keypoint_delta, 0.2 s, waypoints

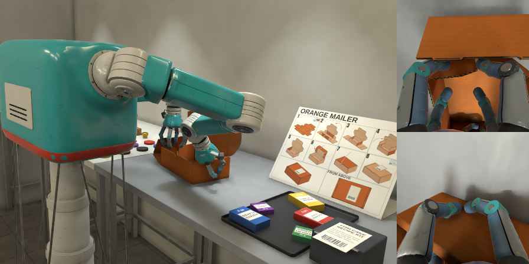R 78 420 1232, 40 87 30, -91 36 18, 12, tips 0 -12 120, 12 0 120, 0 13 120, -11 0 120. L -91 364 1409, -1 100 0, 24 0 97, 52, tips 0 34 124, 32 0 123, 0 -32 123, -32 0 124. Base. Camera 448, 1 21 98, 100 -4 0

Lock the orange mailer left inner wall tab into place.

R500500501490506500511497496t500524481i466500468m500467471r533500468 L499473505513501541490501456t500523500i525500500m500475500r476500500
